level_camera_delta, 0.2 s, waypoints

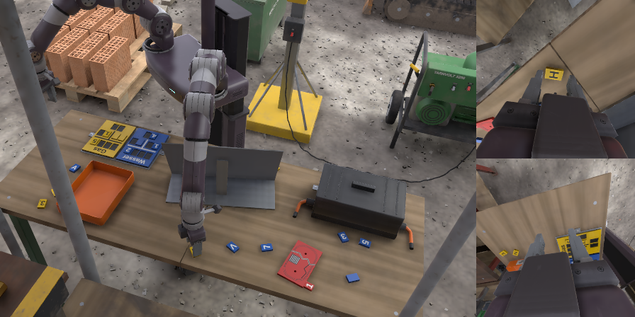R -681 1076 1391, 0 100 1, 36 -1 93, 50. L -87 1232 864, 0 100 1, -41 -1 91, 50. Base. Camera 1270, 3 69 72, 100 -5 0

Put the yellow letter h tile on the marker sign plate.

R500500500500500500500 L502512499500501500500 B500500500
